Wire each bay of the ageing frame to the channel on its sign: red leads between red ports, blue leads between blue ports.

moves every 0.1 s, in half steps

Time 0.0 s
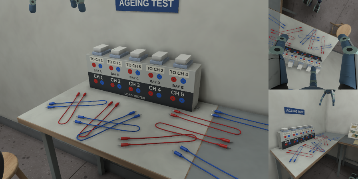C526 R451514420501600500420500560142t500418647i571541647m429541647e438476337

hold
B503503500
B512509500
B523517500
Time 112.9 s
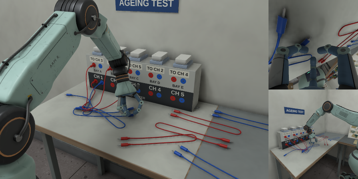C526 R494630456521587456537451421028t500474636i518511633m482511633e459521420

R501484496
Rt500500499
R500498500t500507496
Rt500508495
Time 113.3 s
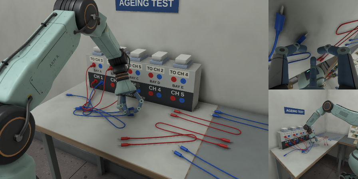C526 R495628456521587455537450422028t500475636i518511633m482511633e459520420

hold
Rt500503498
hold
R500484500506498508500
R500462500516496518500
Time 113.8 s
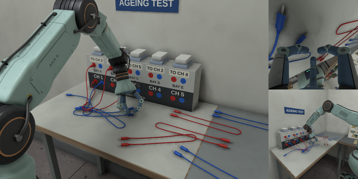C526 R494627456519588456539452421026t500479633i518511633m482511633e459518418

R499448504534492531500
R495444512554488545500
R492446522571482543500
R489452529581480531500
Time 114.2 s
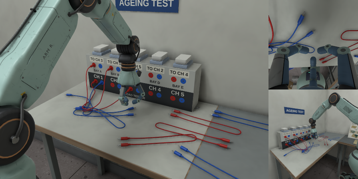C526 R493617459499599485552488416026t500479633i518511633m482511633e462502403

R486460535579480511500
R487470538570482491500
R488486534551488480500
R491496526532490474500
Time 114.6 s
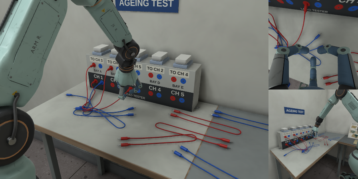C526 R489609469496591540566533433026t500479633i518511633m482511633e459491391

R491502524519492471500
R490504525514492470500
R488508527510492466500
R486528533499490448500
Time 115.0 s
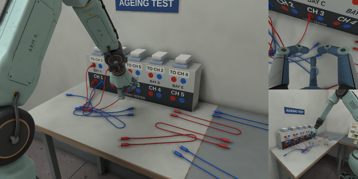C526 R488610475514585550577523440026t500479633i518511633m482511633e455490392

R484544541490488434500
R487548538477490440500
R492550522470494452500
R501552506474498468500
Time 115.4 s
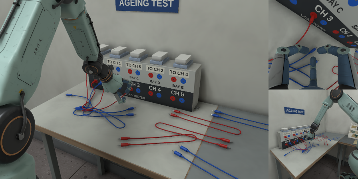C526 R487620481546580540582480446026t500479633i518511633m482511633e449499406

R507546495483500483500
R507528495491502492500
hold
hold
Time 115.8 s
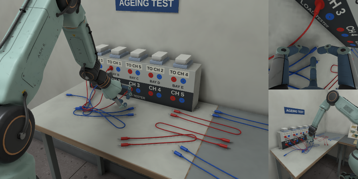C526 R488626480552579533580469448026t500479633i518511633m482511633e448504412

hold
R500500500
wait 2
R508514496i499499500m501500500
R516526493t500503498i495497497m505497497
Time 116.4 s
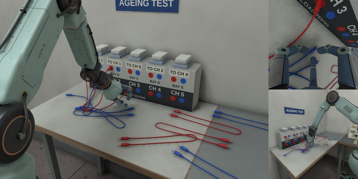C526 R489628480552579533580469448025t500479633i517510633m482511633e449505412

R520532491t500502500i498499500m502499500
R519532493t500504498i495497497m505497497
R512530495t500499501i501500501m499500501
R504526498t500503499i495497498m505497498
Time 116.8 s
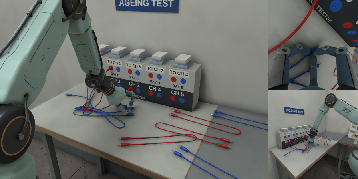C526 R492634478552579533580469448016t500482631i514508631m489508630e451509415

R498520499t500499502i502501502m495501504
R501516498t500500501m491502506
Rm488502506
Rt500504501i496498501m496497505
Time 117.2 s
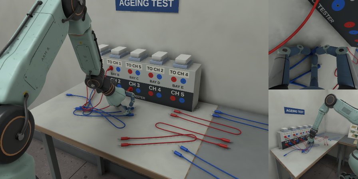C526 R492635478552579532580469448015t500483632i515509632m492509630e451510415

R503516500t500505500i496498500m498496503
Ri495497500m499496503
R504514498t500504501i495497500m501496502
Rt500504501m503497500
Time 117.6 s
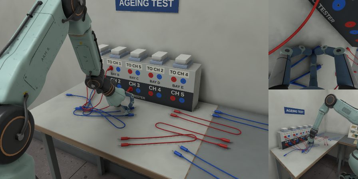C526 R492635478551579533580470448007t500487632i511506633m492506633e452510415

Rt500501500i496498498m502498498
Rt500504498i493497496m505496496
hold
Ri494497497
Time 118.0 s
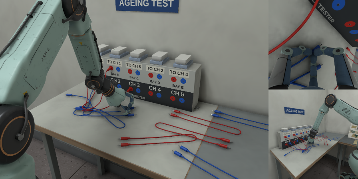C526 R492635478552579533580470448004t500488632i509505631m493505632e452510415

Rt500504498i495497498m505496496
hold
Rt500504497i496498498m506495495
Rt500505497i495498497m507494494
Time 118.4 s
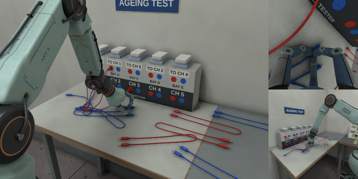C526 R492635478552579533580470448001t500489631i507503630m494505632e452510415

hold
Rt500505497i494498496m508494493
Rt500506497i493497496m509493493
hold
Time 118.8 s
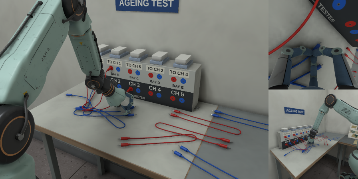C526 R492635478552579533580470448001t500490632i506502630m494505632e452510415

R503510500t500507496i492496495m510492492
R504496501t500508495i491496494m511492490
R503480500
R494452501503496497500t500509494i489496493m513491489
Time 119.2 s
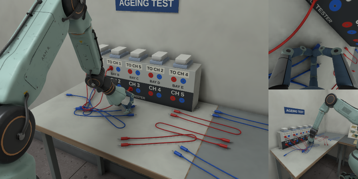C526 R492634478552579533580469448001t500490632i506502630m493505633e451509414

R482430500503492497500t500508495i491496494m512492490
R453426500504484495500
R423432502504474495500
R400440505504466495500t500509494i490496493m513491489
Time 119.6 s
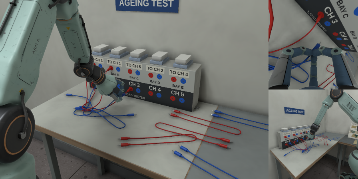C526 R482618479550576541585468457000t500490632i506502630m494505633e446497405

R395452511505464497500t500510493i488495491m514490487
R407472534507466495500t500511492i487494490m516489486
R427492557505470494500t500512492i486494489m516489485
R474516575504480495500
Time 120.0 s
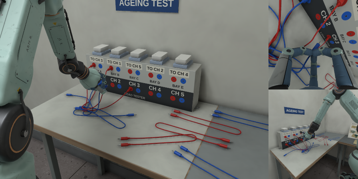C526 R461612488540572556592465480000t500490632i506502631m494506634e439494403

R522532583t500512491
R542536578
R540532567
R532526552
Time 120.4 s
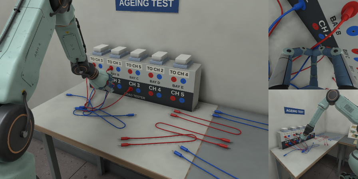C526 R469619504539572557592465481000t500490633i506502631m494506634e442504413

R525518539
R515512523t500511492i487494490m515489486
Rt500509494i490496493m512491489
R502500501
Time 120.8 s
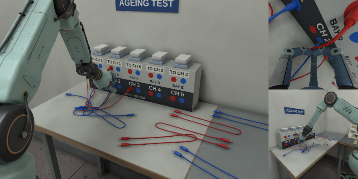C526 R471621508539572557592465481000t500490633i506502631m494506634e443509417

hold
hold
hold
hold
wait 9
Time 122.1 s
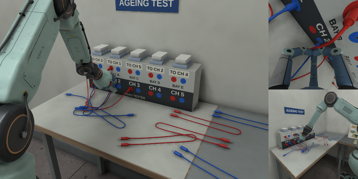C526 R471621508539572558592465481000t500491633i506502631m494506634e443509417

hold
hold
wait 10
R498504506499506502500
R495508509497512503500
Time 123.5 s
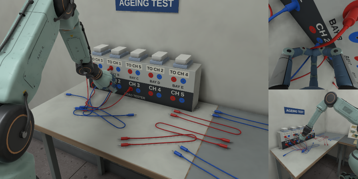C526 R471621508540572557592466480000t500491633i506502631m494506634e443509417

R499510507
R507512504
R513512503
R512510505
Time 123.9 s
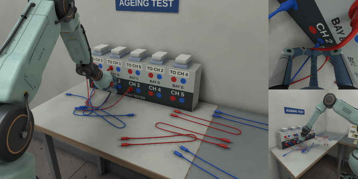C526 R472624510541573555591466477000t500491633i506502631m494506634e443512419

R508506506
R505502509
hold
R502500504i489495492m513490488
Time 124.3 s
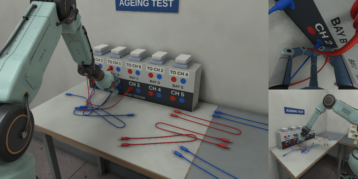C526 R473624511541573555591466477000t500491633i506502631m494506634e444513420

Rt500510493i488494491m515489487
Rt500512491i486494489m516488485
Ri486493488m517488484
hold
R502500501501500498500t500514489i483492486m519487481
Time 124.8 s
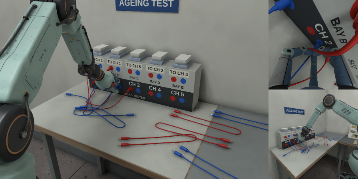C526 R473624511541573555591466477000t500490633i506502631m494506634e444513420

R504500501512498492500t500515488i482491484m521486479
R505502504523494485500t500516487i482491483m521486478
R502502507528492482500t500515489i483492485m519486480
R501500508529490480500t500515488i482491484m520486479
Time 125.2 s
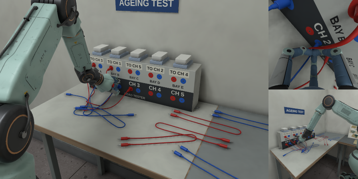C526 R474624511545561565589461475000t500491633i506502631m494506634e443515421

R502498510529490480500t500516488i481491483m521485478
R505500509531492481500
R507500511531492481500
R507500511529492480500
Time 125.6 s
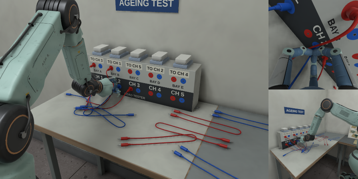C526 R474624513547542578585456472000t500491633i505502631m494506634e444521425

R507498514519494487500
R510498519
R514496524
R517496527
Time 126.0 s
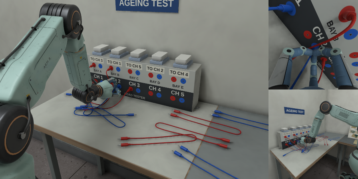C526 R474624513546530583583453471000t500491632i505502631m493506634e445525426

R519496531
R520496532
R519496531
hold
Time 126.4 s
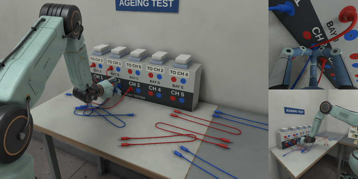C526 R474623514546531583583453471001t500490632i505502630m492505634e445525426

hold
hold
R512496520
R508496512
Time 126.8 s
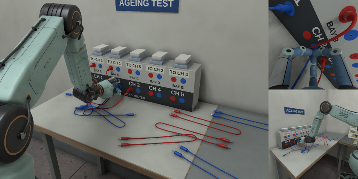C526 R474623514546530583583453471001t500490632i505502630m492505634e445525426

R503496503
R500496497
R500498497
R500498497
Rt500516488i484491485m522487479
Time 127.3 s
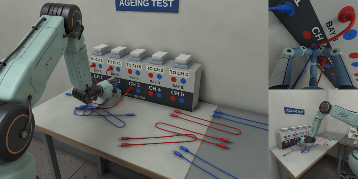C526 R474623513547530583583453470000t500490634i504502632m492505635e445525426

Rt500516487i483490483m523486477
Rt500517486i482490482m524485476
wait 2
R500500500t500515488i484491484m522487479
Rt500506493i494497492m511493488
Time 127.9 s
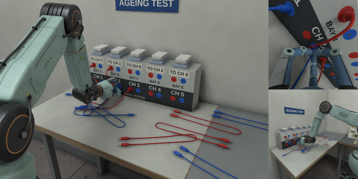C526 R474623513547530583583452470000t500490634i505502632m492506635e445525426

Rt500495498i507504499m497501496
R497498495t500497499i507504501m497501498
R485488474t500487501i513508502m488505498
R474476453t500490500m489505500
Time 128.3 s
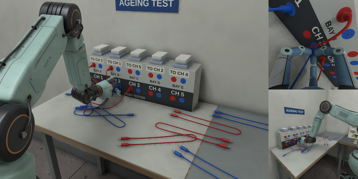C526 R473622511547529583583452470011t500485633i511506632m488507632e444523426

R464468434t500493500m493504500
R457460420500502500500t500499500
R462454414496512499500
R475450417488526498500
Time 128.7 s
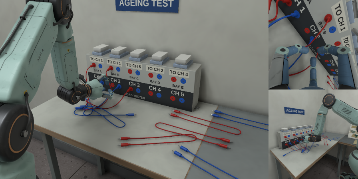C526 R465614495549530581582452468026t500479633i518510632m482511632e439511419

R511460434483546502500
R545474449480564509500
R563494464479572519500
R567510472483572530500
